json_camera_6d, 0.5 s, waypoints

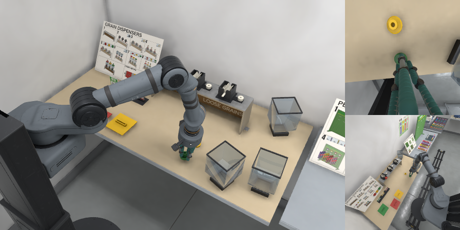R 61 179 1442, -8 60 80, 100 9 3, 24. Base. Camera 1164, -1 -72 -69
{"arm": {"position": [0.061, 0.179, 1.442], "rotation": [0.050, -0.794, 0.605, 0.996, 0.087, 0.033], "gripper": 0.024}, "base": [0.000, 0.000, 0.000]}

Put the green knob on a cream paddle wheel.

{"arm": {"position": [0.060, 0.175, 1.434], "rotation": [0.036, -0.631, 0.775, 0.999, -0.008, -0.053], "gripper": 0.000}, "base": [0.000, 0.000, 0.000]}
